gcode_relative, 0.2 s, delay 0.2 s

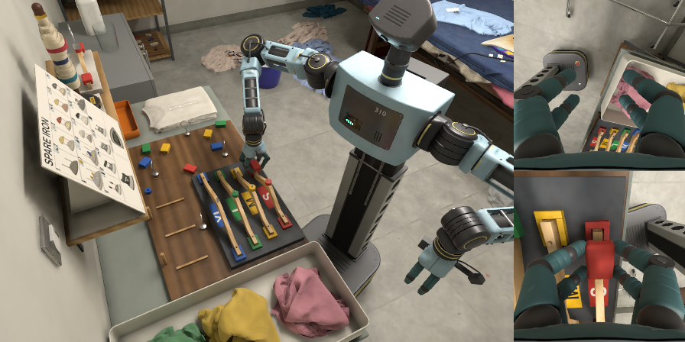R 298 -305 100, -6 -1 -100, -95 30 6, 27, tips 19 -21 130, 19 23 131, -19 22 131, -19 -21 130. L 359 379 292, 0 0 -100, 100 0 0, 54, tips 18 35 131, 19 -35 131, -19 -34 131, -19 35 131. Base. Camera 922 362 1091, -46 -48 -75, -74 68 2

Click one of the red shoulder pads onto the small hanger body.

T1 G91 G1 X0.4 Y0.1 Z-8.2 A0.0 B0.0 C0.0 S12.5
T2 G91 G1 X0.0 Y0.0 Z0.0 A0.0 B0.0 C0.0 S54.5
